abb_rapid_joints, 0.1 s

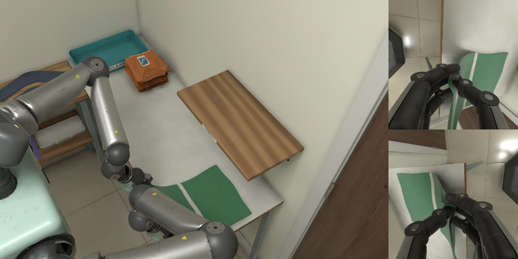R joints 88 19 -117 128 -78 -41 21, 416 -92 892, 41 -1 -91, -91 2 -41, 2, tips 0 -9 145, 23 -3 145, 0 10 148, -23 3 146. L joints 89 24 -118 129 -74 -42 15, 420 114 891, 41 0 -91, 91 0 41, 2, tips 0 7 146, 23 1 144, 0 -13 148, -23 -2 145. Torso joints 795. Base. Camera 179 -581 2130, 34 52 -78, 84 -54 1
T_ROB_R: MoveAbsJ [87.8,19.5,-116.5,127.8,-78.0,-41.5,20.9], vmax, fine, tool0;
T_ROB_R: g_MoveTo 1.8;
T_ROB_R: Set_thumb [0.0,-9.0,145.0];
T_ROB_R: Set_index [23.0,-3.3,144.9];
T_ROB_R: Set_middle [0.0,10.5,148.4];
T_ROB_R: Set_ring [-23.0,2.7,145.8];
T_ROB_L: MoveAbsJ [89.2,24.1,-118.5,129.2,-73.9,-42.3,14.8], vmax, fine, tool0;
T_ROB_L: g_MoveTo 1.6;
T_ROB_L: Set_thumb [0.0,6.8,145.7];
T_ROB_L: Set_index [23.0,1.1,143.9];
T_ROB_L: Set_middle [0.0,-12.5,148.4];
T_ROB_L: Set_ring [-23.0,-2.2,145.4];
Set_torso [794.7];
Set_base [0.0,0.0,0.0];

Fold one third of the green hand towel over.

T_ROB_R: MoveAbsJ [88.9,19.9,-117.0,127.2,-76.3,-40.2,19.2], vmax, fine, tool0;
T_ROB_R: g_MoveTo 0.0;
T_ROB_R: Set_thumb [0.0,3.8,139.0];
T_ROB_R: Set_index [23.0,-5.9,143.6];
T_ROB_R: Set_middle [0.0,-1.6,143.9];
T_ROB_R: Set_ring [-23.0,-1.7,143.8];
T_ROB_L: MoveAbsJ [89.5,25.2,-117.8,128.4,-72.7,-40.8,12.3], vmax, fine, tool0;
T_ROB_L: g_MoveTo 0.0;
T_ROB_L: Set_thumb [0.0,-8.7,138.4];
T_ROB_L: Set_index [23.0,1.4,143.7];
T_ROB_L: Set_middle [0.0,0.4,144.0];
T_ROB_L: Set_ring [-23.0,2.0,143.4];
Set_base [0.0,0.2,0.0];
